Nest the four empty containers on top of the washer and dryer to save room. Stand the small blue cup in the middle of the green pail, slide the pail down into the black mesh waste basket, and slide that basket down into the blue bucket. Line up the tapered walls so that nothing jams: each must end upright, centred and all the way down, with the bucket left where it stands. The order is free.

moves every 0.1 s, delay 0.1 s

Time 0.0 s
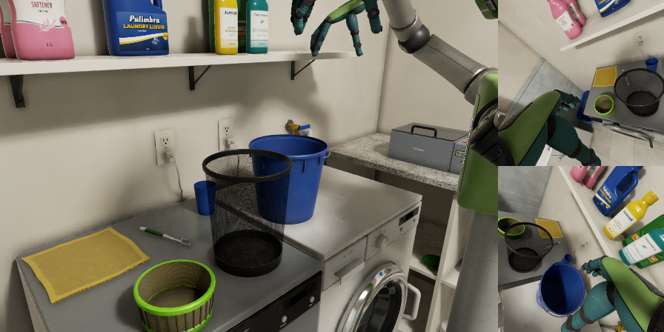C519 R560505501500600500401500512096t515488623i521606624m504606625r487607622l472604602e635496556 L534493398500600500599500488096t515512623i521394624m504394625r487393622l472396602e597485329

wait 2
L499501497
L497502493501501499500
L495504488502502498500e499508494
L493506483502502497500e501510492
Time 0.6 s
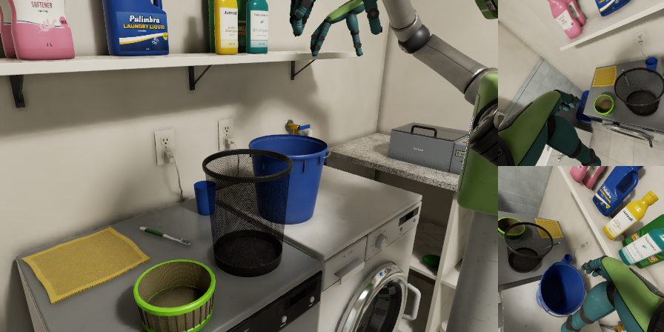C519 R560505501500600500401500512096t515488623i521606624m504606625r487607622l472604602e635496556 L533494396501600501599499487096t515512623i521394624m504394625r487393622l472396602e596486328

L492508480503503496500e499514491
L489511477504504496500e497518489
L487514474504505495500e496521488
L487518473504506495500e494524488
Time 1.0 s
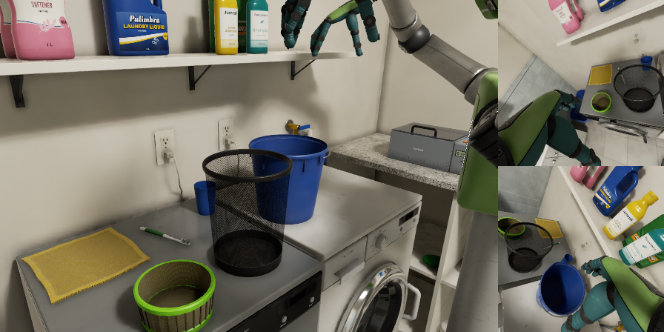C519 R560505501500600500401500512096t515488623i521606624m504606625r487607622l472604602e635496556 L529498386509599506598493480096t515512623i521394624m504394625r487393622l472396602e595495323

L485523473505508494500e492527488
L483527474505510494500e490529489
L482531476505511494500e488531491
L481534480505513495500e486532493
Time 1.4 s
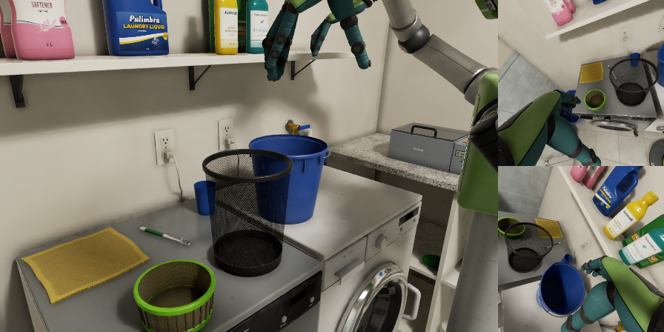C519 R560505501500600500401500512096t515488623i521606624m504606625r487607622l472604602e635496556 L523508376518598511594487468096t515512623i521394624m504394625r487393622l472396602e592504319

L480538485506515495500e483533495
L479541490506517495500e479533498
L479542496505518496500e477531501
L479542503504519497500e474530505
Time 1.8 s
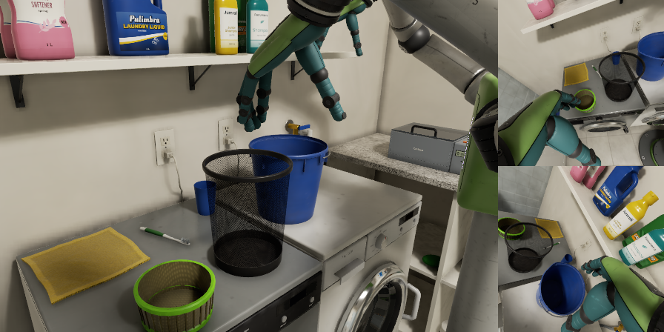C519 R560505501500600500401500512096t515488623i521606624m504606625r487607622l472604602e635496556 L515524371528595515583484446096t515512623i521394624m504394625r487393622l472396602e585519317

L479542509504521498500e472527508
L478540515504522499500e470523512
L479537520503523500500e470519515
L481534524502523502500e470515517
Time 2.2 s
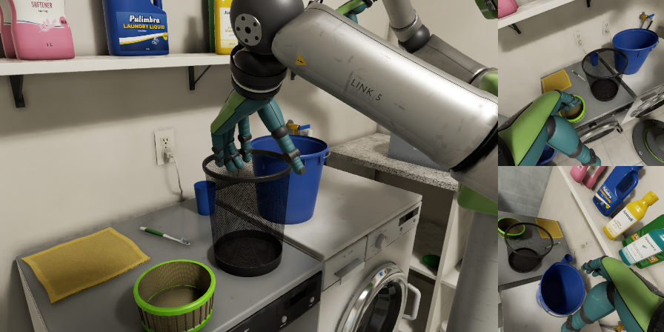C519 R560505501500600500401500512096t515488623i521606624m504606625r487607622l472604602e635496556 L505544376536593510557486419096t515512623i521394624m504394625r487393622l472396602e570532322

L482531526502523503500
L483526527501523503500
L484523527499522504500e472502522
L485517526499521505500e475496521
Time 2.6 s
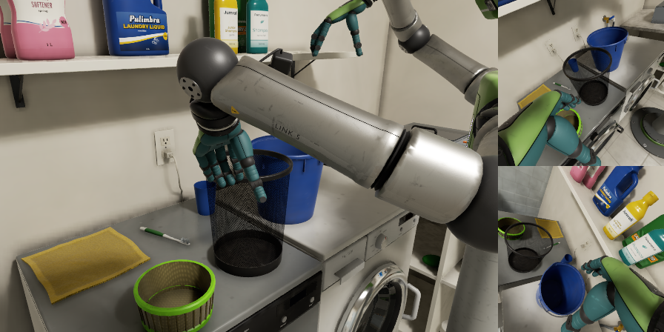C519 R560505501500600501401500512096t515488623i521606624m504606625r487607622l472604602e635496556 L499555386534594501530490405096t515512623i521394624m504394625r487393622l472396602e560536329

L486512524499521506500e477491522
L487511523498520506500e479490522
L488507519497517506500e482488520
L489503515497516506500e485487519
